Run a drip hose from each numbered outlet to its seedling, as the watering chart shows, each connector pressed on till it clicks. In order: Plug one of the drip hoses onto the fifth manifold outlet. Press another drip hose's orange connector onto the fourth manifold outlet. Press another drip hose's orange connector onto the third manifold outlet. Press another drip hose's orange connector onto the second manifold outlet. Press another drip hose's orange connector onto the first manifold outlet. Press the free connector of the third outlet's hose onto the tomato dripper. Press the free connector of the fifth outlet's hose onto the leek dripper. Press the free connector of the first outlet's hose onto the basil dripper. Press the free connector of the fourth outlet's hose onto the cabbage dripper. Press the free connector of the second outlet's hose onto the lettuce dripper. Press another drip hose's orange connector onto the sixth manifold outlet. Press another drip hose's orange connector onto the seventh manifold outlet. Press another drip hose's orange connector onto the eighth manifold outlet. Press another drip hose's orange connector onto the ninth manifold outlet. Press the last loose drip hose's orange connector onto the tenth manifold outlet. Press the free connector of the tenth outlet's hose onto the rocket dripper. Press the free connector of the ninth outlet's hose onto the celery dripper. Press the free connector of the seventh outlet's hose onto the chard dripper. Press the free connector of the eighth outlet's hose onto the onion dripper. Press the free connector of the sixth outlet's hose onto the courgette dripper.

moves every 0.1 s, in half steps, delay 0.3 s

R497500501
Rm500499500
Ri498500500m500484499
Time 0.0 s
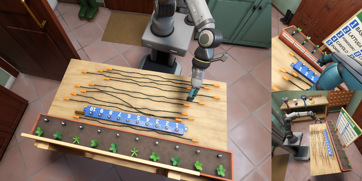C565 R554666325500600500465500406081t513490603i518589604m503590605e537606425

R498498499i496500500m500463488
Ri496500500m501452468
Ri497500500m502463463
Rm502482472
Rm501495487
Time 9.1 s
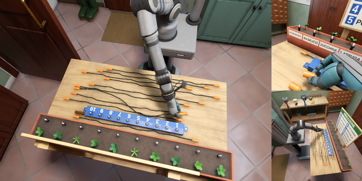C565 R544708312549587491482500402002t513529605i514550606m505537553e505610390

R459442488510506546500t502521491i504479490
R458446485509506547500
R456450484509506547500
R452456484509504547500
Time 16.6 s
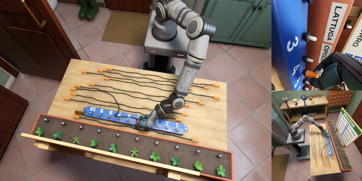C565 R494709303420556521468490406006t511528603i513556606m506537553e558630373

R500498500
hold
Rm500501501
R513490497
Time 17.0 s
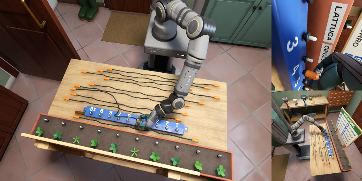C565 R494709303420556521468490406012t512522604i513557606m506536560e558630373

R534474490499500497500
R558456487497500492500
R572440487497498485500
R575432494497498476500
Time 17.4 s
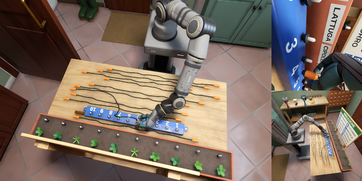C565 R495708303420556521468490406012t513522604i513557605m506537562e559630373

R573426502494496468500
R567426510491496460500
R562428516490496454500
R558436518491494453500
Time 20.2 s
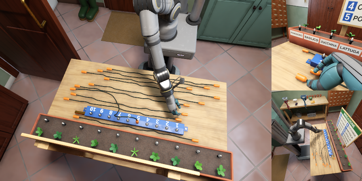C565 R547712316556582489481500402012t513522604i513557605m506537562e506610388

R528524490500496500500
R533534488
R528536490
R518534496
R511530501
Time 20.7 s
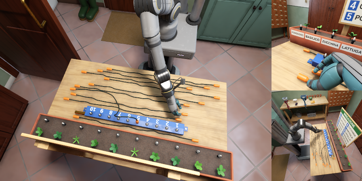C565 R549714316556582489482500402012t513522604i513557605m506537562e507612386

hold
hold
R500502500
R500502500
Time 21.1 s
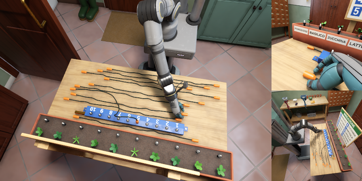C565 R553720314557582490482500402012t513522604i513557605m506537562e509616381

hold
Rt499502500i500497500
Rt499504500i500495500
R503500499i500495500
Rt499505500i500494500
Rt500505500i501494500
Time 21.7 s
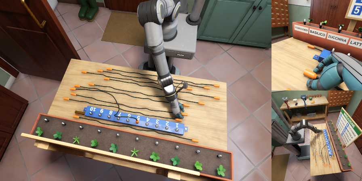C565 R553721315556582490482500402011t513522604i513556606m506537562e510617381

Rt500505500i501494500
R500496500t499502499i500497499
R500472500501500503500t500509497i502490496m500500499
R498444499502500510500t501517494i503483493m500500497
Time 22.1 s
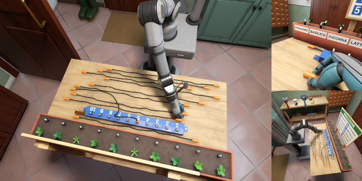C565 R553720315556582490482500402005t513526605i513550606m506537562e510616381

R490420497506502523500t501513496i502488496
R481412493509504536500t501510497i501491497m500500497
R473416491511504544500t501511496i501490496m500500497
R468422488510504546500t502513496i502488495
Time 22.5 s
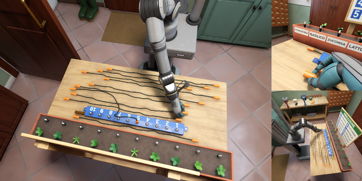C565 R553715314554584490482500402003t513527604i514548605m506537560e511613383

R464430486510504546500t502515495i503486494m500500497
R463434484512506547500t502517494i503484493
R462438483512506547500t502519493i503482492m500500498
R458440481511506548500t503521492i503480491m500500498e576492523
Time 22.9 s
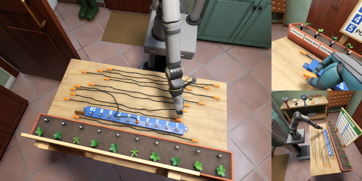C565 R547702313531595495480501402003t513527604i513549605m506537557e525600392

R454448481510504550500m500500498e561500513
R447458480510504550500
R446468479510506550500m500501499
R441474479510506550500
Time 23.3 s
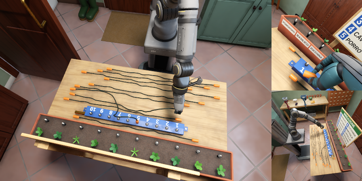C565 R540692311505600501477502403002t513528604i514548605m506537554e541596398

R439484478510506550500
R436492476511504548500
R436500476511504548500
R433506477511504548500
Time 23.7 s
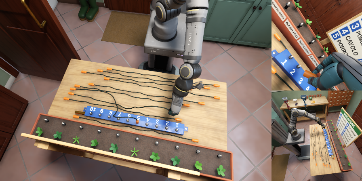C565 R530686308476597507474501404003t513528604i513548605m506538553e548598397

R438514477511504548500
R439522478511504548500
R445536481509504547500
R450550483509504547500
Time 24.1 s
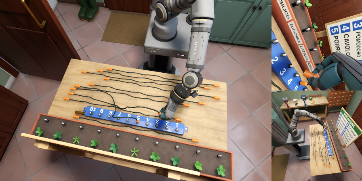C565 R518686304450585515471499404003t513528604i513548605m506538553e554604391

R462566487509504540500
R473574491506502532500
R484556496
R492530498502500510500t502515495i502487495m500500499
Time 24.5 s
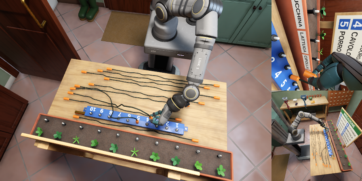C565 R509692301429567521469497405003t513528604i513548605m506538553e561616383

R496508500t502513496i502489496
R497502501500500500500t501509497i501492497
hold
hold
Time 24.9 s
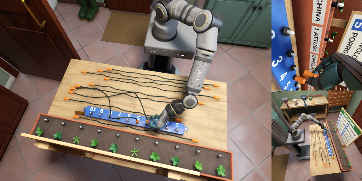C565 R506700300422558523468496405003t514528604i513548605m506538553e565628377

hold
hold
R497498501
hold
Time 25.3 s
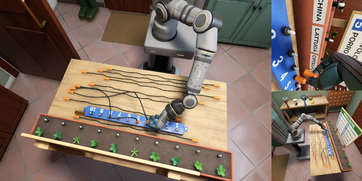C565 R506701300422558523468496405003t514528604i513549605m506538552e565628377

hold
hold
R498508499508500506500
R499518497512500511500
R499524497512500511500
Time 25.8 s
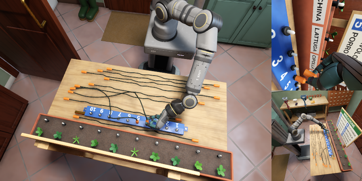C565 R506701300422558523469496405003t514528604i513549605m506538552e565628377

R499522497
R498520499
R498518499
hold
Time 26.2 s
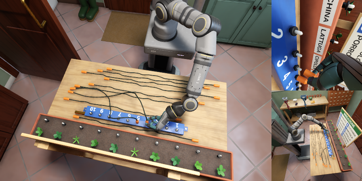C565 R506703300419553527469500405003t514528604i513549605m506538552e564631376

hold
hold
hold
R498512504495500502500t500511497i502489496
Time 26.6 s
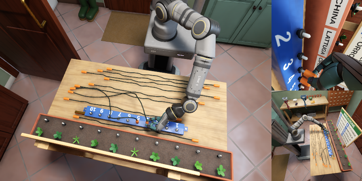C565 R506706299419552527469500405003t514527604i513549605m506538552e564634375

R499522506489500503500t500514496i502486495
R501530507487500504500t501516494i503484493
R504534506487500503500t503519493i504480492
R502530505490500502500t504521491i504477489
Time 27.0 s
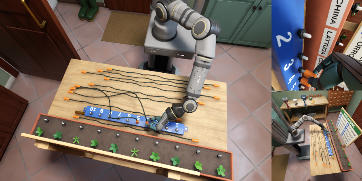C565 R506707300419552526469498405003t513528604i513549605m506538552e565634375

R500524504496500498500t505523490i505473487
R496508500506500496500t506525488i506470484
R495498497514500494500t508527486i507467481
R495496497
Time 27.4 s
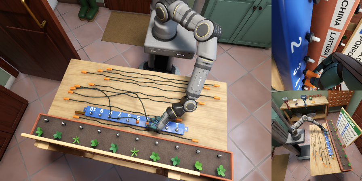C565 R506710300417552522469490406001t509531603i513551606m506538552e568638375

Rt507527486
R496500500504500497500t506528485i507469482
hold
hold
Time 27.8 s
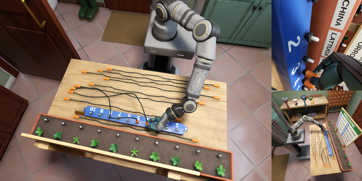C565 R506709300418552525469496405001t511530603i513550605m506538552e566637375

Rt504522490i505475488
R497500501t501508497i501491497
Rt500499500i500501500
Rt500499500i500501500
Rt500499500i500502500
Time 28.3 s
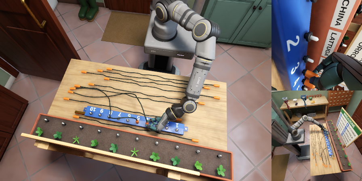C565 R506709300419552525469497405001t511530603i513550605m506538552e566636375

Rt500498500i500502500
Rt501494500i500505499m500500501
Rt502491501i500506500m500497503
Rt502494501m500500506
Ri500502500m500500505
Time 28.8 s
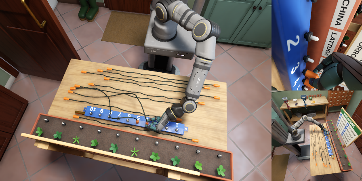C565 R506709300419552525469497405005t510528603i513553606m506538552e566636375

Rm499500505
Rm499500505
R500498500m500500502
Rm500500502
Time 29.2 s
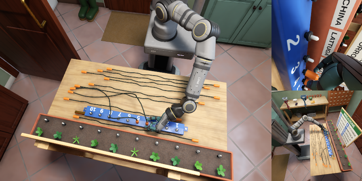C565 R506709300419552525469497405015t512520604i513559606m506537557e566636375

R505496498
R524484492499502497500
R546468485496502494500m500500501
R565450479493504487500
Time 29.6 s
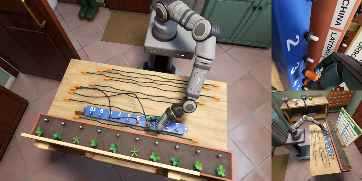C565 R506709300419552525469497405015t512520604i513558605m505537561e566636375

R570440477488504480500
R566436480483506471500
R555438485479508467500
R547440488479510462500
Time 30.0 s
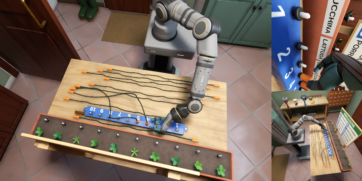C565 R513705298421555525467497406014t512520604i513558605m505536562e566633376

R541444490477510461500
R539446491477508461500
R539452491477508461500
R539456491478508460500
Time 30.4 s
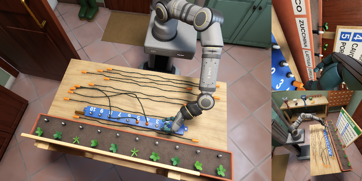C565 R524695294433571521463493408014t512520604i513558605m505537562e564624379

R536462491476510459500
R535470493476510459500
R535478493475510460500
R532486494477508461500
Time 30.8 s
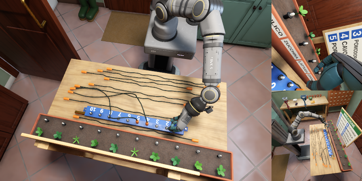C565 R532687292453587513456490411014t512520604i513558605m505537562e561616383

R532494494477508461500
R532500494478508460500
R531506496478510460500
R530510495476510459500
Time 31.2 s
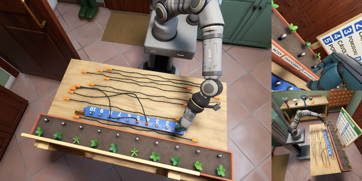C565 R539683291475597502448489415014t512520604i513558605m505537562e559610386

R527514496475508460500
R527518496475508460500
R527522496477508461500
R527526496477508461500
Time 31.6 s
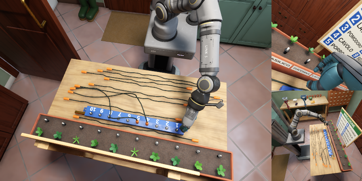C565 R545684289499599489441491420014t512520604i513558605m505537562e557607389

R525532495477508461500
R524546497477510461500
R522562496479508462500
R518576496483506471500
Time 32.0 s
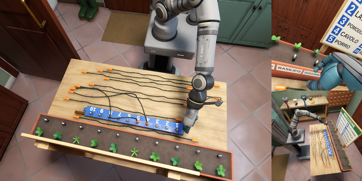C565 R551687288521595475436494424014t512520604i513558605m505537562e557606389

R510584498489504481500
R503586499
R500582500
R497558501
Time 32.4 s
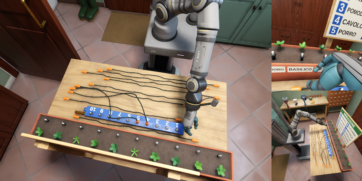C565 R556697287538584462431499427014t512520604i513558605m505537562e561611387

hold
hold
hold
hold
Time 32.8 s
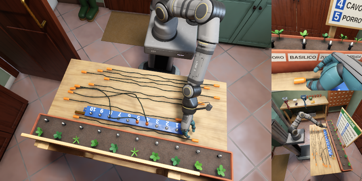C565 R557711287541582460430500428014t512520604i513558605m505537562e565620382

R516510486
R530520473
R537532467
R531536471
R519534481498494499500
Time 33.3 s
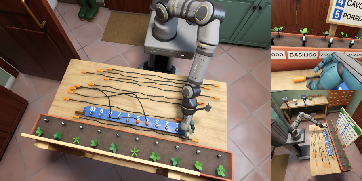C565 R557712286541582460430500428014t512520604i513558605m505537562e566621381

R509530491498488499500
R497518501500476500500
R495508506500466500500
R491500509500460500500e425476475
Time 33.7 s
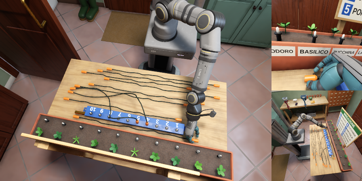C565 R563718281541582461431500428014t512520604i513558605m505537562e568629378

R493500510500458500500e421480478
R493498510501456498500e417484478
R493498510501456498500e414490479
R493500510499456497500e417496482
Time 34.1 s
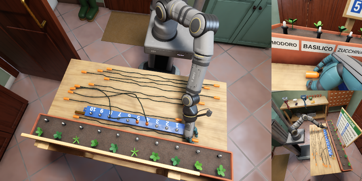C565 R563721282547582468444500417014t513521604i513558605m505537562e559628374

R494500508498460499500t499499500
R495500506500472500500
hold
hold
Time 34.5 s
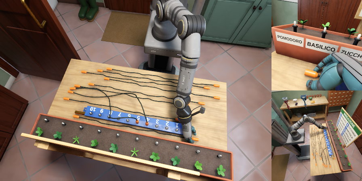C565 R562721284554582481467500406014t513521604i513558605m505537562e546626371

hold
Rt498498500
hold
hold
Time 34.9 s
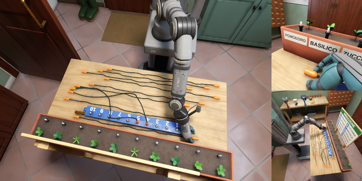C565 R562721285556582488479500402014t513521604i513558605m505537562e540626370

R499500502
hold
hold
hold
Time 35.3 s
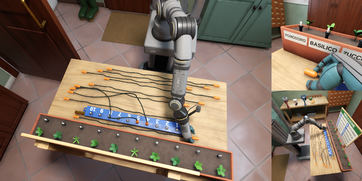C565 R562721285556582488479500402015t513520604i513558605m505537562e540626370

Rt498499501
hold
hold
hold
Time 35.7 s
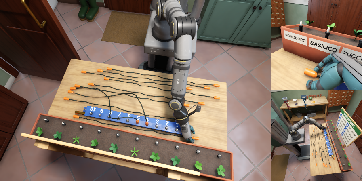C565 R562721285556582488479500402014t513520604i513558605m505537562e540626370

hold
Rt498498500
Rt499504500i500497500
Rt500506499i500495500
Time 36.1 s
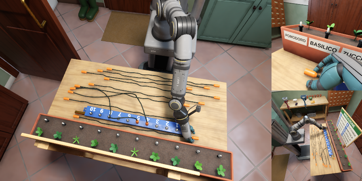C565 R562720285556582488479500402014t513521605i513558605m505537562e540626370

R500500500
Rt499507499i500495500
Ri500495500
Ri500495500
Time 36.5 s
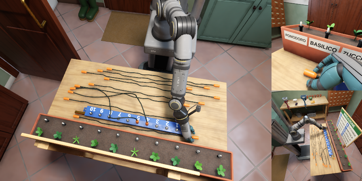C565 R562720285556582488479500402010t513524605i513556605m505537562e540626370

R498494499i500498500
R496472500t500507498i501492497m500500499
R490448502t502514495i503485494m500500497
R474430507t502511496i502489496
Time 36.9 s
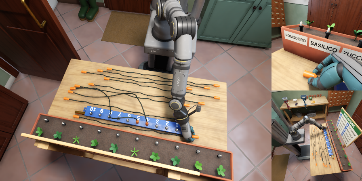C565 R562720285556582488479500402004t513528604i513552606m505537562e540626370

R454430510t501510497i501491497m500500497
R426444516t501509497m500500497
R409456521
R406450521m500500497
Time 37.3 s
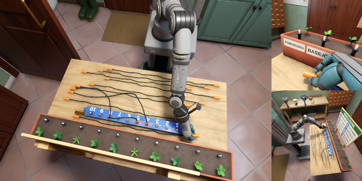C565 R560712285556582487478500402002t513529604i514550605m505537560e538621372

R414434519500498504500
R430426518500496518500
R445430515501494532500m500500498
R462440512503494542500t501512496i502489496m500500498
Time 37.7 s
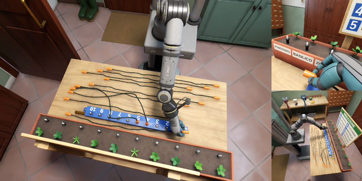C565 R545703288556582487479499402002t513528604i513550605m505537556e531614377

R475454510503492547500t501514496i502487496
R483464507502492548500t502516495i503485495m500501498
R486470506500492549500t502518493i503483493
R486474506500494549500t501511496i502489496
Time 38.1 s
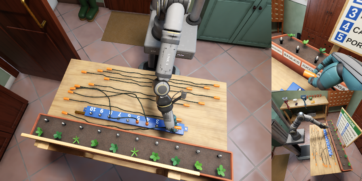C565 R536692291540591490482497402002t513529604i513550605m506537554e532606383

R483478507500494547500t501513496i501487495
R482484509502494548500t502515495i503485494
R479488510502492548500t501513495i502487495
R477494511501492550500t501511496i502489496
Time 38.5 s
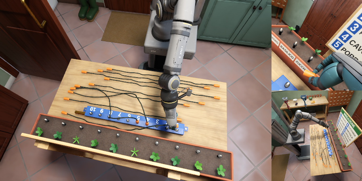C565 R533688292516598491487493401002t513529604i513550605m506538553e540603388

R474498511500492549500t501509497i501491497
R477504511502494548500t501510497i502490497e580532507
R477510511502494548500t501512496i502488496e585542505
R479514510501494550500t501514495i502486495e584550503
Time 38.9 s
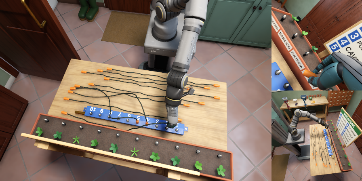C565 R528686294484598492495491401002t513529604i513550605m506538553e551603390

R480518508500492549500t501516494i502483493e580554503
R482524509500492549500t501510497i501490497
R483528507500492547500t501509497i502491497
R483534507502494548500
